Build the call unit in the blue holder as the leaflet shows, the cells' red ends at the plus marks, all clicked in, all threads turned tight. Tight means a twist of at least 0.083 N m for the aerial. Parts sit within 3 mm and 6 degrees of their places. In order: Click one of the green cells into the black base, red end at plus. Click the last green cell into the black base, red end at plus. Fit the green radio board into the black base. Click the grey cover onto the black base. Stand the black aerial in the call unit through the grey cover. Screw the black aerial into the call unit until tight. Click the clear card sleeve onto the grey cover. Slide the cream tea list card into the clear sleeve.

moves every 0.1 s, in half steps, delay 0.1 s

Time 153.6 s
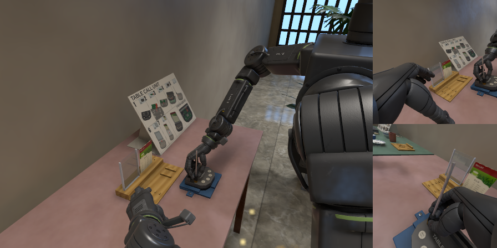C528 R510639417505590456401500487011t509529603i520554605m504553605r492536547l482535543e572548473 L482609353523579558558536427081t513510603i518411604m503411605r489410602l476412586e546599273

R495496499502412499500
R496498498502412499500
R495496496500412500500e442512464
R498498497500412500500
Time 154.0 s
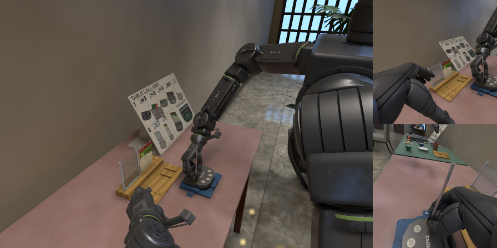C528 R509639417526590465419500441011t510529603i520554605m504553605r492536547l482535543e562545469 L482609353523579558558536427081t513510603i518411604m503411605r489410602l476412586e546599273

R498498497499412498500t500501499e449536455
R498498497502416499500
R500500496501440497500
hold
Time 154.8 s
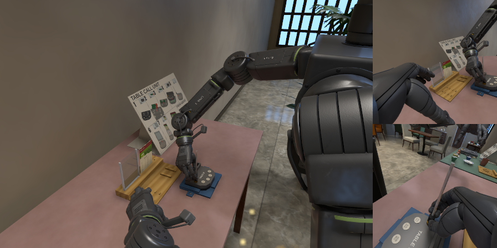C528 R509639417542590485465500406011t509529602i520554605m504553605r492536547l482535543e550551459 L482609353523579558558536427081t513510603i518411604m503411605r489410602l476412586e546599273

Rt503498503i500495500m501497501r500498509l501498507
R500498500
Rt503500502i500495500m501496500
Rt501504501i500494500m500502500r500500502
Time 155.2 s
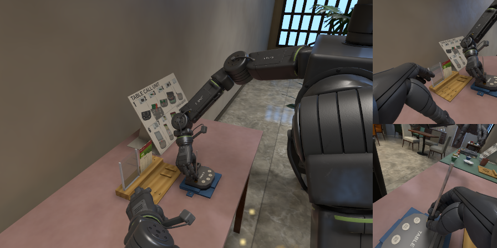C528 R509639417542590485465500406010t512528605i520550606m505551606r492534555l482533549e550551459 L482609353523578558558536427081t513510603i518411604m503411605r489410602l476412586e546599273

Rt501506500i500499500
Rt501506498i499496498m500496498
Rt502516493i498491496m500490496r500500498l500500498
Ri498490496
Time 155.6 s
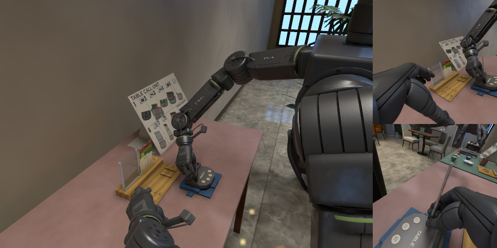C528 R509639417542590485465500406007t512530605i520550606m505551605r492534555l482533550e550551459 L482609353523578558558536427081t513510603i518411604m503411605r489410602l476412586e546599273

Rt502518492i498489496m499490496r500500497
Rt503521490i497488495m499489495l501500498
Rt503523490i497487495m499488495r500500498
Rr500500498l501500498
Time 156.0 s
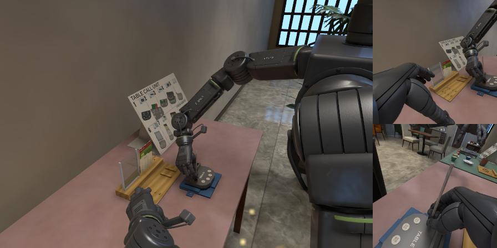C528 R509639417541590485465500406005t512531604i520548605m505550605r492534552l482533547e550551459 L482609353523578558558536427081t513510603i518411604m503411605r489410602l476412586e546599273

Rr500500498l500500498
Rr500500498
R503500501500504500500
R504500502500522500500r500500498l500500498
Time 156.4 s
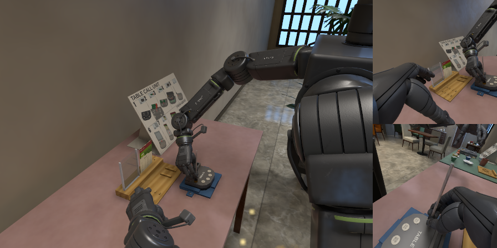C528 R509639417541590485465500406005t512530604i519548605m506549605r492534550l482533545e550551459 L482609353523578558558536427081t513510603i518411604m503411605r489410602l476412586e546599273

R504502502500544500500
R505502504501562502500
R506502506501570502500t504525488m499488494r500501499l500501499
R506502506500574500500t506528486i498486493m498486492
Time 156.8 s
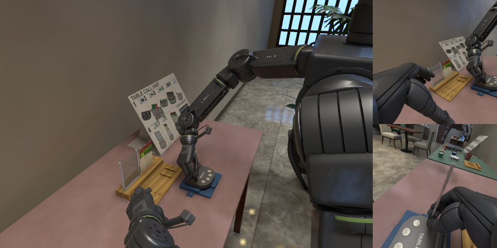C528 R509639417536590475443500418005t510531604i519547605m506549605r492534549l482533544e554550463 L482609353523578558558536427081t513510603i518411604m503411605r489410602l476412586e546599273

R505502504500570500500t507530484i497484492m498484491
R504502502500550500500t509530483m498482490r500501499l500501500
R501500502500528500500
Rt510528485
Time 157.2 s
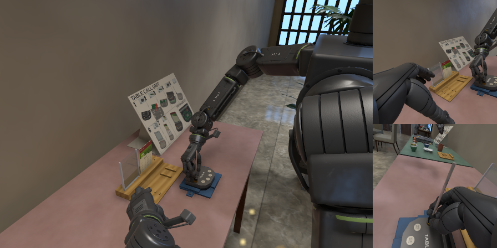C528 R509639417525590465418500442002t509534603i522547605m503550605r492535548l482535543e563548469 L482609353523578558558536427081t513510603i518411604m503411605r489410602l476412586e546599273

hold
hold
R503502498500524500500t510527485i494483492m500481489r499501499
R504502500500542500500
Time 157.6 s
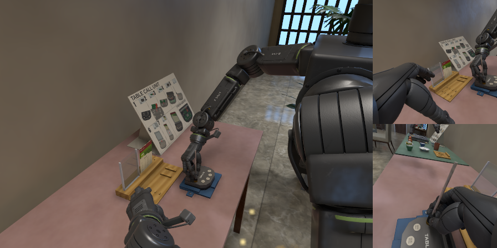C528 R509639417524590464416500445002t509534602i522547605m504550606r492535547l482535543e564547470 L482609353523579558558536427081t513510603i518411604m503411605r489410602l476412586e546599273

R504502500500542500500
hold
Rt513526485m501480488
hold
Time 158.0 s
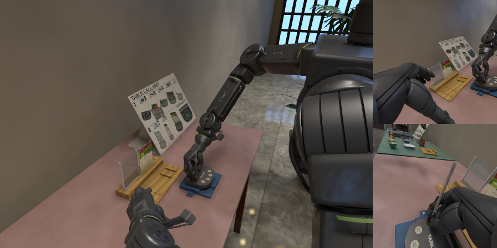C528 R510639417516590460407500462000t507535602i523545605m503550606r491536547l482535543e566547471 L482609353523578558558536427081t513510603i518411604m503411605r489410602l476412586e546599273

Ri493484491
hold
R502500499500510500500t514526486i493482490
R503500501499530498500
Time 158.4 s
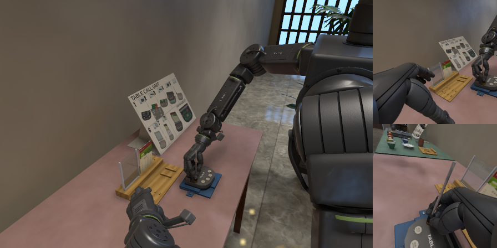C528 R509639417516590460407500463001t508535602i523546605m504550605r491536547l482535543e567547472 L482609353523579558558536427081t513510603i518411604m503411605r489410602l476412586e546599273

R503500501499536498500
R503502501500528500500
Rt516526485i495482490
hold
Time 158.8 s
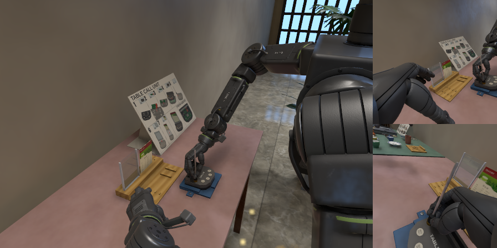C528 R510639417509590458402500478001t507535602i521546605m503551606r491536547l482535543e568546472 L482609352523578558558536427081t513510603i518411604m503411605r489410602l476412586e546599273

hold
R501502502t517526486i495482490m500479487
Rt514520491i495486493m500483491
Rt505507498i498495498m500494497
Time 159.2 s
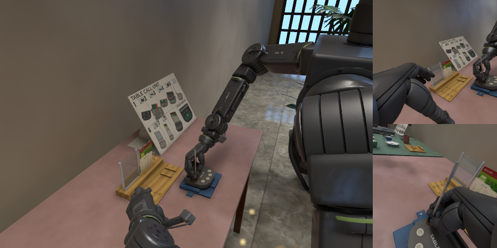C528 R510639417509590458402500480001t508535602i521547605m504551606r491536547l482535543e569546473 L482609353523578558558536427081t513510603i518411604m503411605r489410602l476412586e546599273

Rt500499500i501499500m498500500
Rt499501499i504498499m496503500
Rt499500499i501499499m498505501
Rt500499500i500500499m499505501
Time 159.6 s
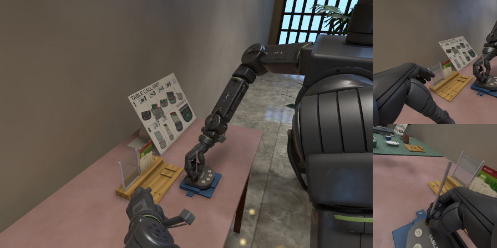C528 R509639417509590458402500480005t507532602i522550606m504551605r491536547l482535543e569546473 L482609353523579558558536427081t513510603i518411604m503411605r489410602l476412586e546599273

Rt501495500i500504499m500506500r500499501l500500501
Rt503493501i499505499m501507500l500499503
Rt505492502i498505500r500498505
Rt504495502i498502501m501505501r500499503l501498505
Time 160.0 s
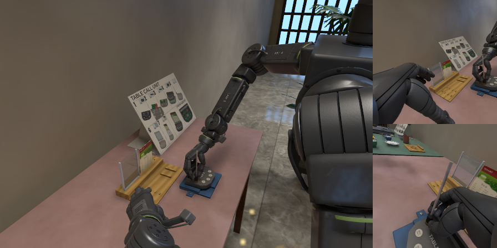C528 R510639417509590457402500480014t509527603i521554605m504556605r491535548l481534545e569546473 L482609353523579558558536427081t513510603i518411604m503411605r489410602l476412586e546599273

Rm502503501r500499506
Rl500500502
Rr500500504l500500501
Rl500500501
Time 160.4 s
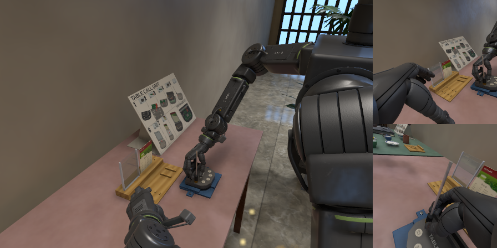C528 R510639417509590457402500480020t512524605i520555606m506558605r491534554l482533549e569546473 L482609353523579558558536427081t513510603i518411604m503411605r489410602l476412586e546599273

hold
hold
R498468513500502500500t501495500i500505500m500506501
R489438529498506501500m499507501
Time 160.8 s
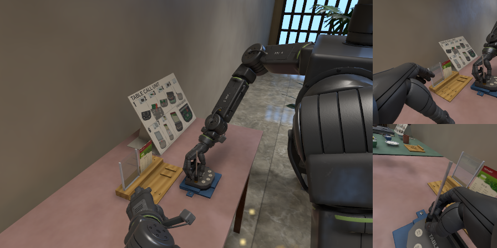C528 R510639417509590457402500480020t512524605i520555606m506558605r491534555l482533549e569546473 L482609353523579558558536427081t513510603i518411604m503411605r489410602l476412586e546599273

R464412537498516501500m499503500
R435408535497528502500m499498500
R406416526495536503500
R386428519495538503500
